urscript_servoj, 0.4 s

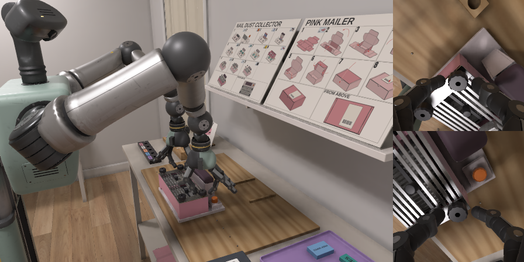R joints 122 23 -129 113 -56 17 -157, 484 -121 108, 0 1 -100, 89 -46 0, 33, tips 0 -26 145, 23 98 133, 0 24 147, -23 102 130. L joints 114 22 -118 110 -66 14 -54, 484 95 107, 1 0 -100, 64 -77 0, 33, tips 0 26 145, 23 -97 134, 0 -24 147, -23 -102 130. Torso joints 664. Base. Camera 145 -936 614, 35 88 -32, 92 -39 -4
servoj([2.1283, 0.3962, -2.2439, 1.9718, -0.9713, 0.3044, -2.7374]) # right
rq_move(188) # right
set_thumb([0.000, -0.026, 0.145]) # right
set_index([0.023, 0.098, 0.133]) # right
set_middle([0.000, 0.024, 0.147]) # right
set_ring([-0.023, 0.102, 0.130]) # right
servoj([1.9953, 0.3927, -2.0566, 1.9279, -1.1448, 0.2475, -0.9492]) # left
rq_move(189) # left
set_thumb([0.000, 0.026, 0.145]) # left
set_index([0.023, -0.097, 0.134]) # left
set_middle([0.000, -0.024, 0.147]) # left
set_ring([-0.023, -0.102, 0.130]) # left
set_torso([0.664])
set_base([0.000, 0.000, 0.0000])

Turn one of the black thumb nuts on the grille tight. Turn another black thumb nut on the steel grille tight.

servoj([2.1267, 0.3948, -2.2444, 1.9704, -0.9711, 0.3043, -2.7392]) # right
rq_move(203) # right
set_thumb([0.000, -0.022, 0.145]) # right
set_index([0.023, 0.102, 0.129]) # right
set_middle([0.000, 0.020, 0.147]) # right
set_ring([-0.023, 0.102, 0.129]) # right
servoj([1.9955, 0.3928, -2.0571, 1.9279, -1.1444, 0.2477, -0.9520]) # left
rq_move(204) # left
set_thumb([0.000, 0.021, 0.145]) # left
set_index([0.023, -0.103, 0.129]) # left
set_middle([0.000, -0.020, 0.147]) # left
set_ring([-0.023, -0.103, 0.129]) # left
